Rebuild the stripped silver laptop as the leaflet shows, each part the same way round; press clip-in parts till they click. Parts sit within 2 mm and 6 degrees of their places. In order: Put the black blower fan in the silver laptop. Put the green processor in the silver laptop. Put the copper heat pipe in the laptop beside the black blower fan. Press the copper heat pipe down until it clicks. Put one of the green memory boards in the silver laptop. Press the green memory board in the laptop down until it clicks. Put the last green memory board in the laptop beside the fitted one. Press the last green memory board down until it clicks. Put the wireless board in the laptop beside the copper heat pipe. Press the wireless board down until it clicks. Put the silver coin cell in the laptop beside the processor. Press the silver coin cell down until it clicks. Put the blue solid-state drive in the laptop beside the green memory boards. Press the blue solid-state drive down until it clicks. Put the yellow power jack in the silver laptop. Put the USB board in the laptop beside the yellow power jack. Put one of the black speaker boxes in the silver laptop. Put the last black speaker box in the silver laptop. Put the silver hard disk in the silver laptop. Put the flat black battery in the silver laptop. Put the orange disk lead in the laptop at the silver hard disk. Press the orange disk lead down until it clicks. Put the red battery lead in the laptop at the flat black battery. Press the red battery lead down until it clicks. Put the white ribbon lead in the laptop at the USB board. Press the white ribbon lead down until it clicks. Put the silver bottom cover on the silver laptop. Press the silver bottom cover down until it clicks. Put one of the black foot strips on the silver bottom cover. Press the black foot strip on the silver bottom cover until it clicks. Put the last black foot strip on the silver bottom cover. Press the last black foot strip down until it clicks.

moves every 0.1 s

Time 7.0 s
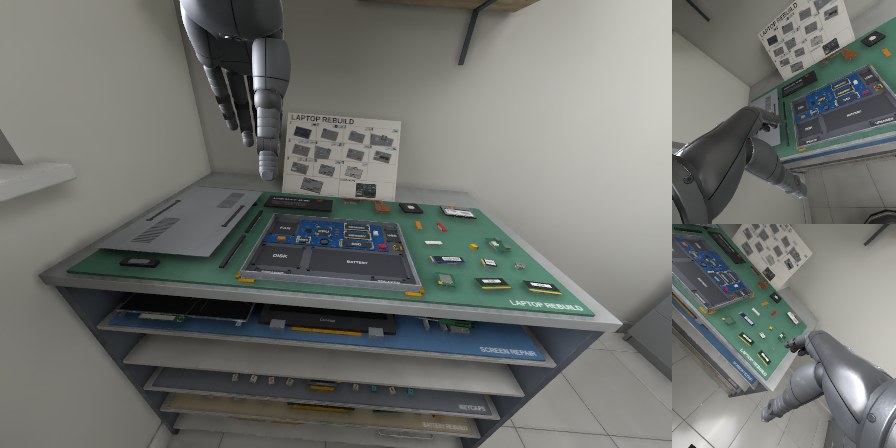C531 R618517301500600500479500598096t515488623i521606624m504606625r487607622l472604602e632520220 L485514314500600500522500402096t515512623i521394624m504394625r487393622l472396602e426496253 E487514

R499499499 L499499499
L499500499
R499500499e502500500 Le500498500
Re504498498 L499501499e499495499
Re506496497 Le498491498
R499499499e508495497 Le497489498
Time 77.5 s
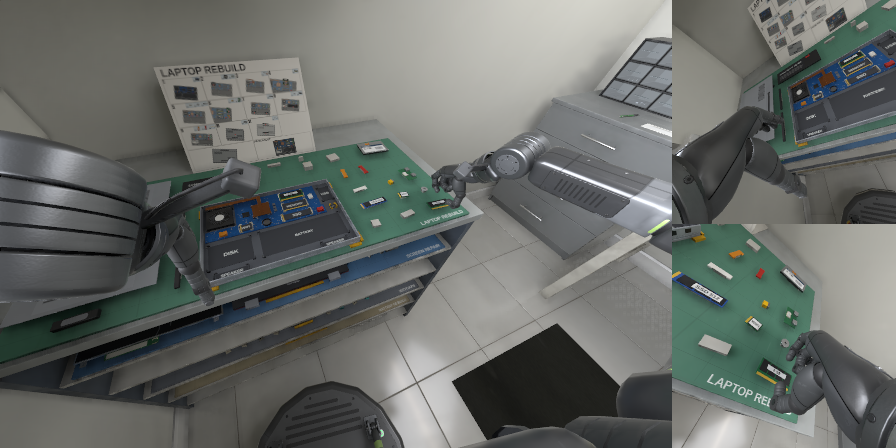C548 R580604370500600500471500596022t517521607i517572607m506544574r490540566l478539560e628550279 L453570294500600500558501419096t515512623i521394624m504394625r487393622l472396602e392507260 E489541

hold
R499505499
R499512499
R499515499
R499513499
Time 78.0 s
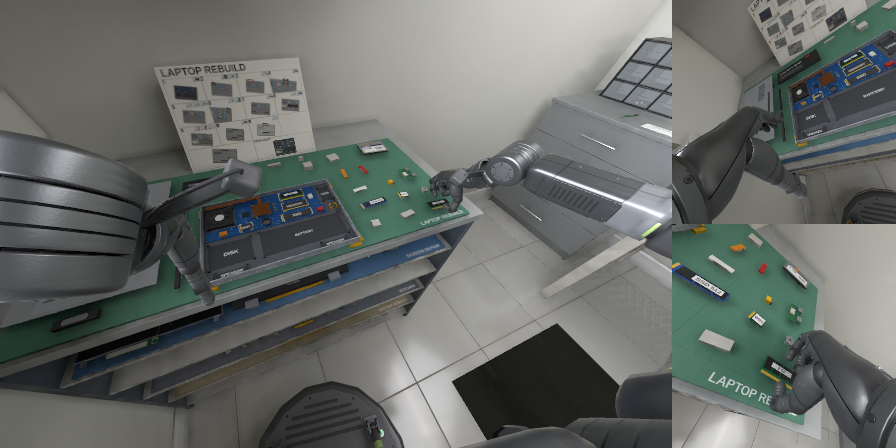C548 R580608370500600500471500596022t517521607i517572607m506544574r490540566l478539560e627551280 L453570294500600500558501419096t515512623i521394624m504394625r487393622l472396602e392507260 E489541

R499507499
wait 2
Rt500502500i500498501
Rt500505500i500495501
hold
Ri501494500
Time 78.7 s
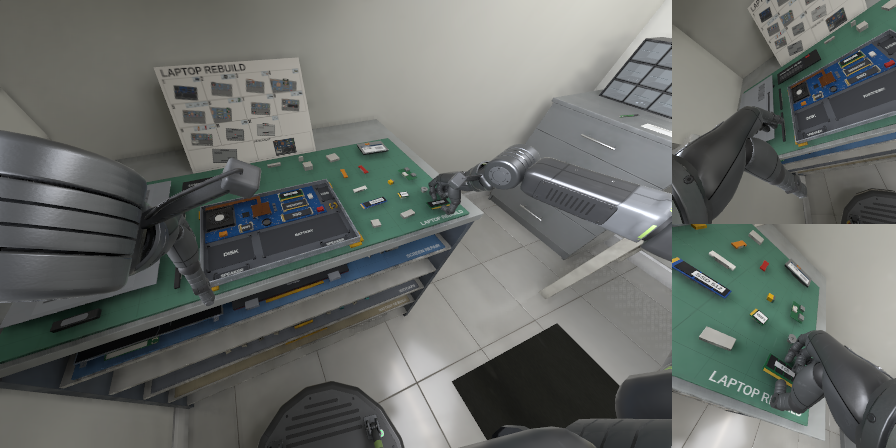C548 R580610370500600500471500596016t517525607i517569608m506544574r490540566l478539560e627551280 L453570294500600500558501419096t515512623i521394624m504394625r487393622l472396602e392507260 E489541

Ri501494500
Rt500498500i500498499
Rt500501499i500497498m500500498r500500498l500501498
Rm500500497r500500497l501500497
Rt501505498i501496498m500500497l501501497
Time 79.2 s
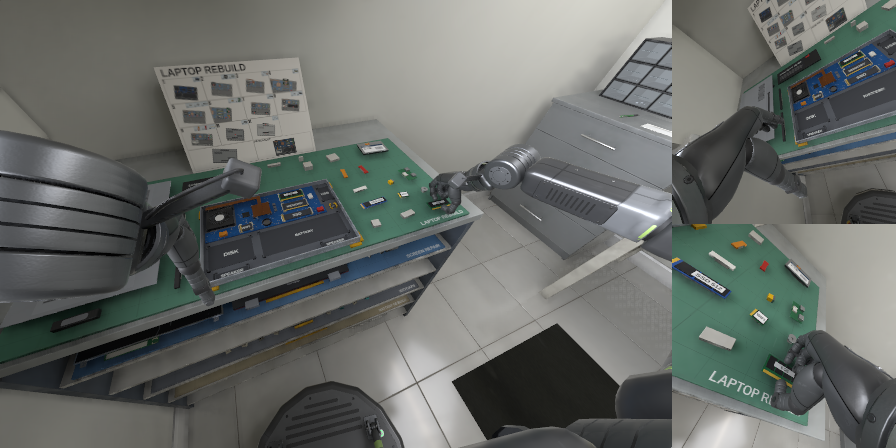C548 R580610370500600500471500596015t517525607i517566608m506544573r490540565l478539559e627551280 L453570294500600500558501419096t515512623i521394624m504394625r487393622l472396602e392507260 E489541

R499499499i501496499m500500497r500500497l501501497
Rm500500497r500500497
Rm500500497l500500498
Rt500503499m500500497r499500497l500500498
hold
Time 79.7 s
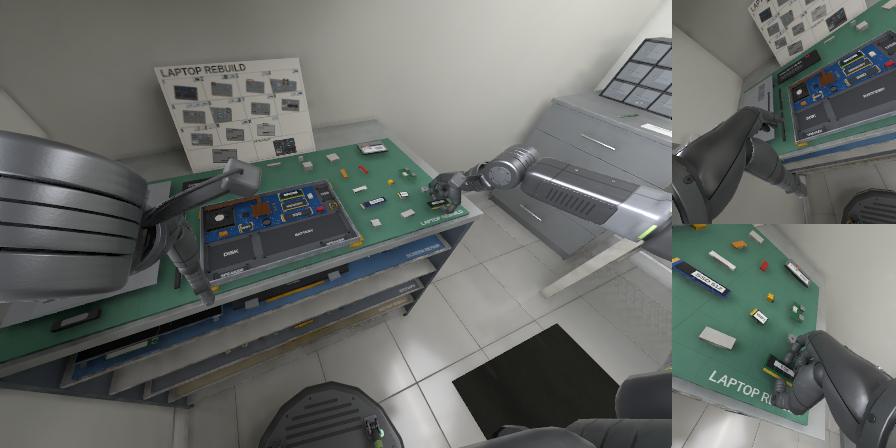C548 R580610370500600500471500596014t517526606i518566608m506544568r490540560l479540554e627551280 L453570294500600500558501419096t515512623i521394624m504394625r487393622l472396602e392507260 E489541

R499495499m500500497r500501498l500501498
R498488499
R490480499
R476477498m500501499r499501499
R459480497500499500500e489492517
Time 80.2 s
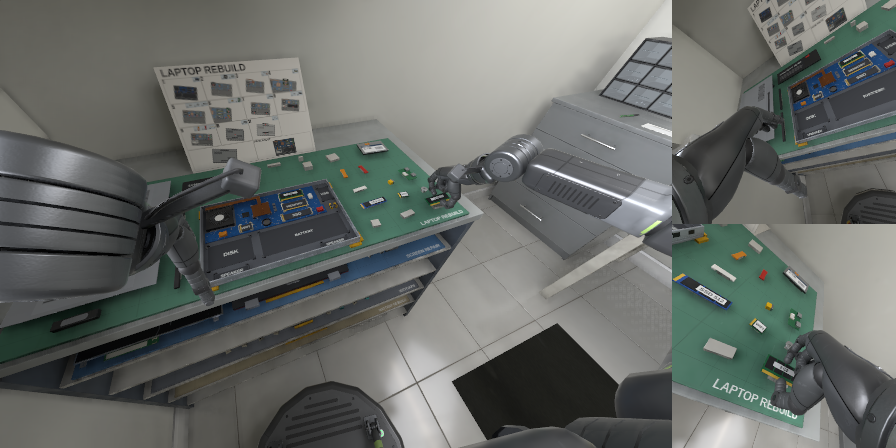C548 R576604370500600500471500596014t517526607i518566608m506544565r490541558l479541553e627550281 L453570294500600500558501419096t515512623i521394624m504394625r487393622l472396602e392507260 E489541

R447487497e484492523
R441494496500499500500e480494527
R440498496e477498529
R440498496500499500500e472497531
R439497496e468496532
